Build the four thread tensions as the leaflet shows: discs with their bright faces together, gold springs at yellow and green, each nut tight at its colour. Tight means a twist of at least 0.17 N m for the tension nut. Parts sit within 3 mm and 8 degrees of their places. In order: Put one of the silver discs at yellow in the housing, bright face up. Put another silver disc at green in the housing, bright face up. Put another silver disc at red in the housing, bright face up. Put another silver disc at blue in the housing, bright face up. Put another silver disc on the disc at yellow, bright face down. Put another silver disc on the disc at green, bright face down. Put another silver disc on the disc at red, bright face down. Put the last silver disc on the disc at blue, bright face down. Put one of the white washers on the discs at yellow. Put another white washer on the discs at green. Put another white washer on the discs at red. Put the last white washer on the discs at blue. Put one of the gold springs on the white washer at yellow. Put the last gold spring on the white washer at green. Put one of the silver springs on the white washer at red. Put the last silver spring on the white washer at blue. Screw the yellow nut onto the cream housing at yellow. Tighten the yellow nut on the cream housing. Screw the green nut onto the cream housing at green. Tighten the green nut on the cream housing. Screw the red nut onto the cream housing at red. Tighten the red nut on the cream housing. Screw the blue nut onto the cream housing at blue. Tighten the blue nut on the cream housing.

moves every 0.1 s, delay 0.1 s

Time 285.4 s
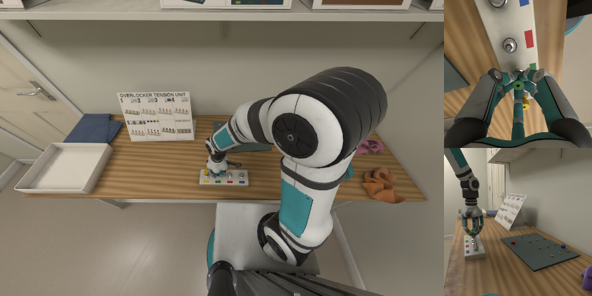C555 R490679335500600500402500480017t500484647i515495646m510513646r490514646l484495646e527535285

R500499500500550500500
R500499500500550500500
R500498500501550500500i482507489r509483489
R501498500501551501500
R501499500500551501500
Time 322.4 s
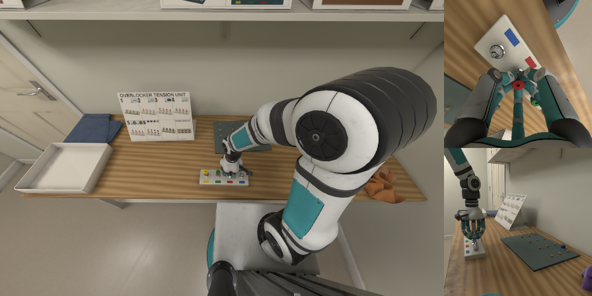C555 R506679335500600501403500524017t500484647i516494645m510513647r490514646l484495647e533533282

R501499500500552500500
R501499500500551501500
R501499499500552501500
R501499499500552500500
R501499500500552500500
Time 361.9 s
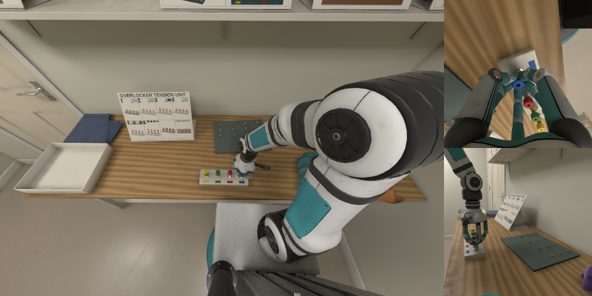C555 R522679335500600500400500495017t500484647i516494646m511514646r490514647l485495647e539532279

R500499500500552500500
R501499500500552500500
R501499500500552501500
R500499500500552501500m488489492l515504492
R500499500500552500500
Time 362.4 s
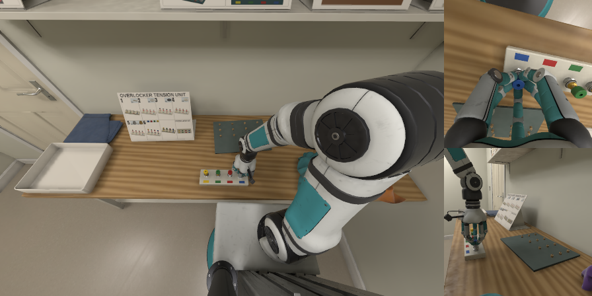C555 R526676337500600500442500582017t500484647i516494646m511514646r490514647l485495647e542529282

R501499500500551500500
R501499501500551500500
R501499501500552500500
R501499500501552500500
R501500500501552500500
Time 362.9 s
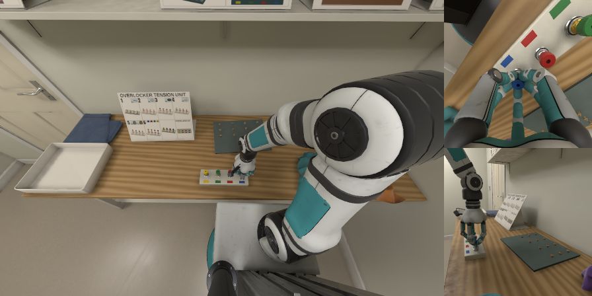C555 R526676337501600500546500589017t500484647i516495646m510514647r490514647l485494647e542529282

R501500500500552500500
R502499500500552500500
R502499500500552500500
R502500500501552500500
R502500500501552500500
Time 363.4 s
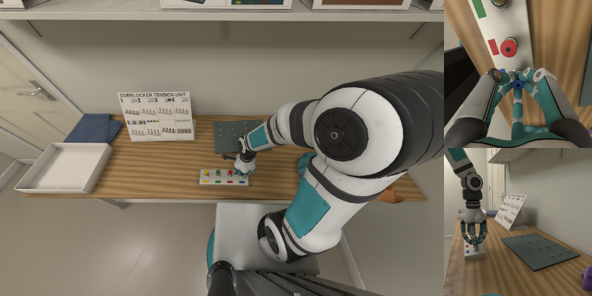C555 R526676337501600500599499510017t500484647i515495646m510514646r489514647l484494647e542529282

R502499500500552500500
R502499500500552500500
R501500499500552500500
R501499499501552500500
R502499499500541500500t500507497i493503496m494494496r506493496l509503495
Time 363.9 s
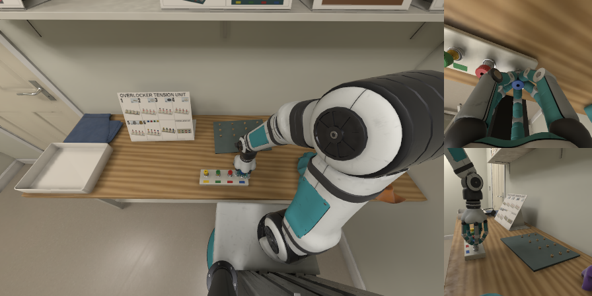C555 R526676337500600499570500429017t500484647i515495646m510514647r489514647l484494647e542529282

R501500499500520500500t500501500i499500500m499499500r501499500l501500500
R501499499500504500500t500499500i501500500m500501500r499500500l499500500
R501500499500497500500r499500500
R501500499500487500500t500499499i500500499m500501499r499500499l499500499
R501500499500468500500i501500499r500501499
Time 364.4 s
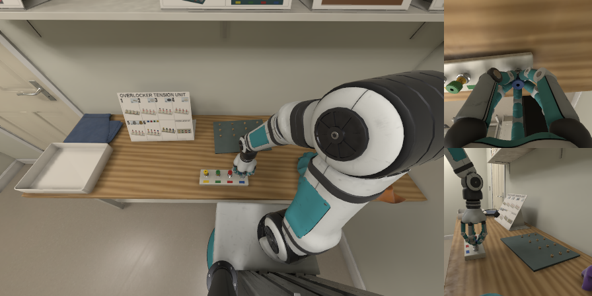C555 R526676337500600499552500414021t500482647i517494646m511515647r488515648l483494647e542529282

R501500499500453500500t500496499i504498499m503503499r498504499l496499499
R501499500500449500500t500492500i508497500m504505500r497506500l493498500
R501499500500449500500t500493500i507498501r498504500l494498500
R501499499500448500500t500497500i503499501m502502500l497499500
R501499499500448501500
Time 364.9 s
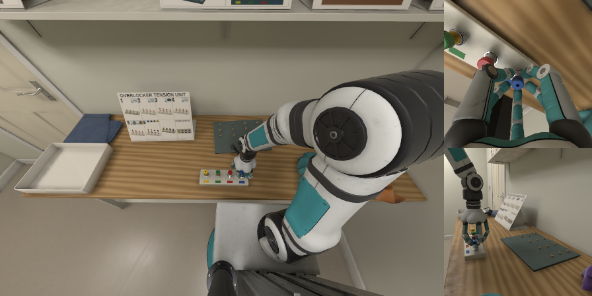C555 R526676337501600500600499496034t500475647i524492646m514520646r486520647l476492647e542529282

R501499499500449501500
R502500500500449500500
R501500500500449500500
R501499499500449500500
R501499499500448500500
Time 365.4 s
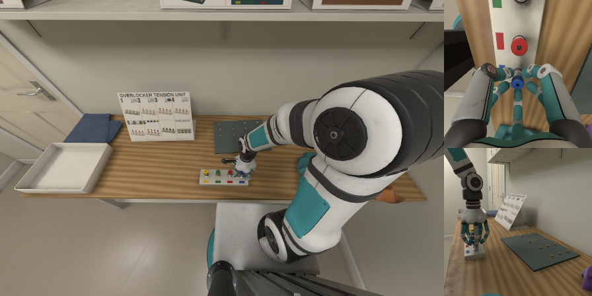C555 R526676337501600500567500575033t500475647i524492646m514520646r486520647l477492646e542529282

R501499499500448500500
R501500500500449500500
R501500500500449500500
R501499500500448500500
R501499499500448500500
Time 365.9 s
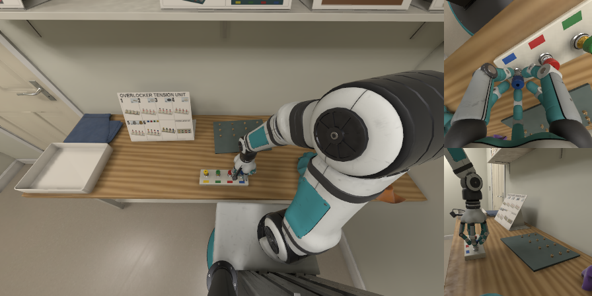C555 R526676337501600500474500597033t500475647i524492646m514520646r486520647l477492646e542529282

R501499499500449500500
R501499499500449500500
R501499499500449500500
R501500499500449500500
R501500500500448500500
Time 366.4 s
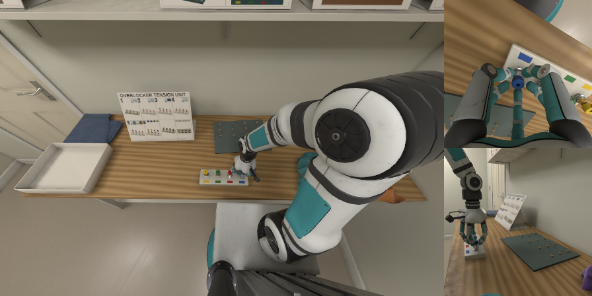C555 R526676337500600501405500532033t500475647i524492646m514520646r486520647l477492646e542529281

R501499500500448500500
R501499500500449500500
R501499499500449500500
R501500499500448500500
R501500499500448500500
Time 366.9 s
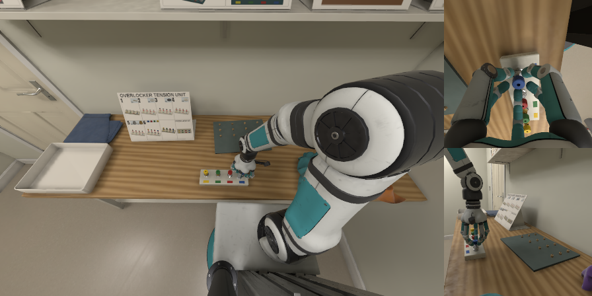C555 R526676337500600500421500439033t500475647i524492646m514520646r486520647l477492646e542529282

R501499500500449500500t500502500i499501500m499499500r501498500l501501500
R501499499500449500500t500505500i496502500m498497500r503496500l504502500
R501499499500452500500t500505500r503496500
R501499499500470500500t500505500i496501500m498497500r503496500l505502500
Rt500505500i495501500m497497500r503496500l505501500
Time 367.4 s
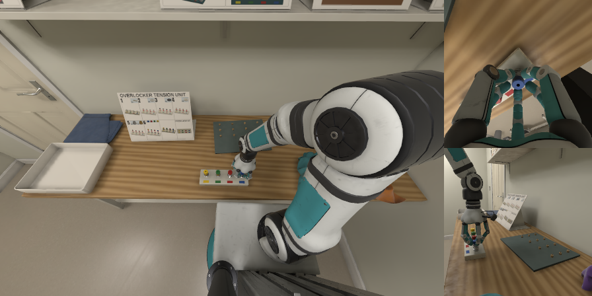C556 R526676337500600500504500400024t500480647i520494647m513517646r488516647l480494647e542529282

Rt500505500i495501500m497497500r503496500l505501500
Rt500501500i495502500m497497500l505502500
R502500500500504500500i499500500m501500500r501500499l503501500
R502500500500522500500t500505497i494502497m497495497r505494496l506502497
R501500499500541500500t500510495i489504493m494491494r508488492l512503493
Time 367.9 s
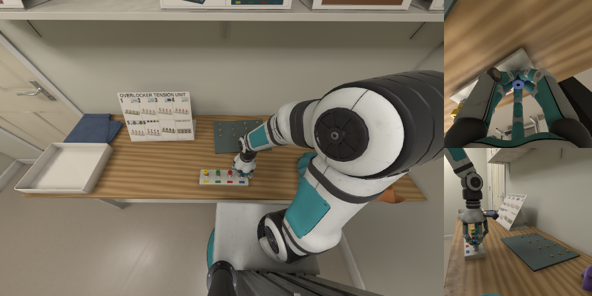C555 R526675337500600500498500400021t500482647i517494647m511515647r489515648l483495648e542529282

R501500499500550500500t500512494i485506491m490487492r510484490l516504490
R501500499500552500500m491488492
R501499499501552500500l515503491
R501499499501552500500m491489492
R501500499500552500500
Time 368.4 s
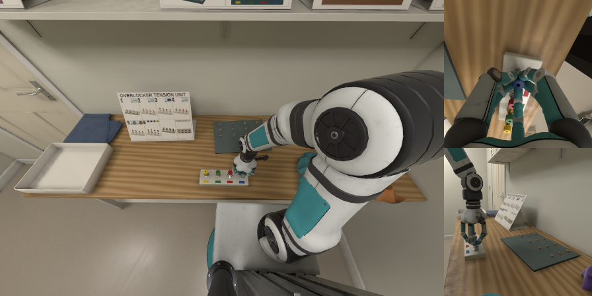C555 R522679335500600500418500443017t500484646i516494646m510514646r490514647l485495646e539532279

R501499499500552500500
R501499500500552500500
R501499500500552501500
R501499500500552501500
R501499500500552500500
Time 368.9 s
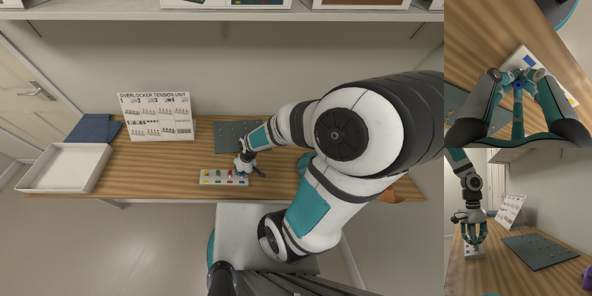C555 R526676337500600500412500548017t500484646i516494646m510514646r490514647l485495646e542529282

R501499500500552500500
R501499500500552500500
R501499500500552500500
R501499500500552500500i486507491r508486491
R501499500501552500500
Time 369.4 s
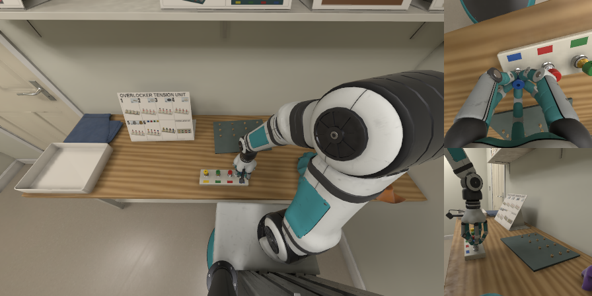C555 R526676337500600500482500598017t500484647i516494646m510514646r490513647l485495646e542529282

R501499500501552500500
R501499500500552500500
R501499500500552500500
R501499500500551500500
R501499500501551500500
